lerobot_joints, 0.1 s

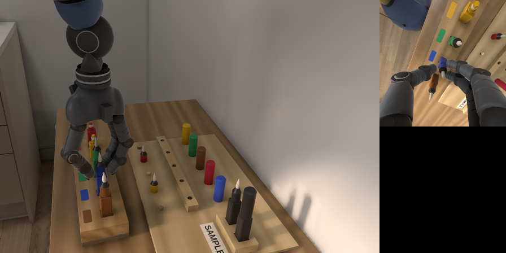R joints 115 30 -111 124 -71 13 146, 611 -80 113, 0 0 -100, 80 59 0, 20, tips 0 -26 177, 15 17 176, -15 17 177. Torso joints 590. Camera 718 -651 517, 11 87 -47, 99 -9 6
{"j1.pos": 114.9, "j2.pos": 29.7, "j3.pos": -111.1, "j4.pos": 123.9, "j5.pos": -71.4, "j6.pos": 13.2, "j7.pos": 145.9, "grip.pos": 13, "thumb_x.pos": 0.0, "thumb_y.pos": -25.6, "thumb_z.pos": 177.0, "index_x.pos": 15.2, "index_y.pos": 17.0, "index_z.pos": 176.4, "middle_x.pos": -15.2, "middle_y.pos": 17.1, "middle_z.pos": 176.8, "t1.pos": 590.5}

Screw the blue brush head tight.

{"j1.pos": 115.7, "j2.pos": 29.5, "j3.pos": -112.2, "j4.pos": 124.0, "j5.pos": -70.4, "j6.pos": 13.5, "j7.pos": 124.7, "grip.pos": 17, "thumb_x.pos": 0.0, "thumb_y.pos": -24.6, "thumb_z.pos": 176.4, "index_x.pos": 15.2, "index_y.pos": 23.2, "index_z.pos": 177.7, "middle_x.pos": -15.2, "middle_y.pos": 23.5, "middle_z.pos": 177.8, "t1.pos": 590.9}
